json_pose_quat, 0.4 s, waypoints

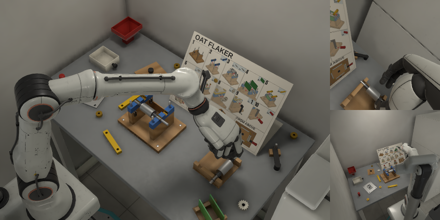R 540 -352 985, 0 0 -100, 16 -99 0, 44, tips 21 33 177, 34 99 179, 9 99 178, -14 57 94, -30 56 85. Base. Camera -110 -724 2101, 45 43 -78, 67 -74 -2
{"arm": {"position": [0.540, -0.352, 0.985], "rotation": [0.001, -0.997, -0.080, -0.002], "gripper": 0.044, "thumb": [0.021, 0.033, 0.177], "index": [0.034, 0.099, 0.179], "middle": [0.009, 0.099, 0.178], "ring": [-0.014, 0.057, 0.094], "little": [-0.030, 0.056, 0.085]}, "base": [0.000, 0.000, 0.000]}

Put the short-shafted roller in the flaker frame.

{"arm": {"position": [0.544, -0.381, 0.923], "rotation": [-0.001, -1.000, 0.009, 0.001], "thumb": [0.021, 0.034, 0.177]}}
